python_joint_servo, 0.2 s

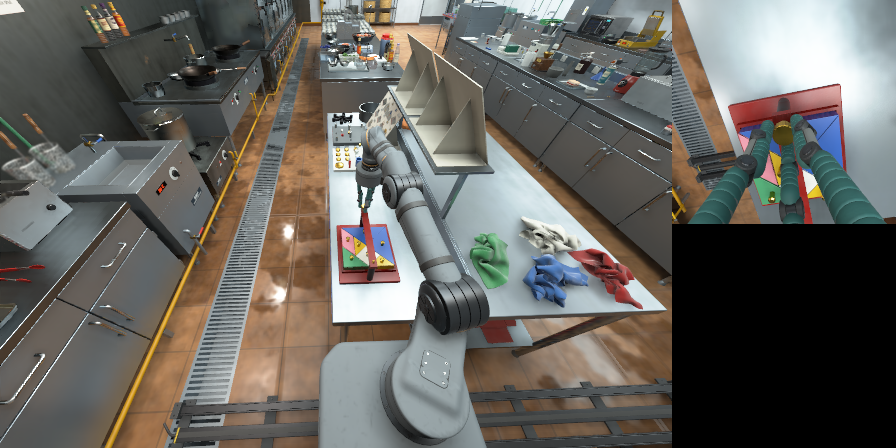R joints 29 -40 69 25 -32 103 127, 704 24 972, 0 0 -100, 52 -85 0, 26. Torso joints 803. Base. Camera 19 166 1635, 66 -2 -75, -3 -100 0
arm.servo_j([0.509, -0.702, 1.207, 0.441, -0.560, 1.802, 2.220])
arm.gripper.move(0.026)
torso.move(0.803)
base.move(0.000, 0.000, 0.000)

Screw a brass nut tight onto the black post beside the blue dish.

arm.servo_j([0.514, -0.708, 1.217, 0.415, -0.570, 1.823, 2.434])
arm.gripper.move(0.020)
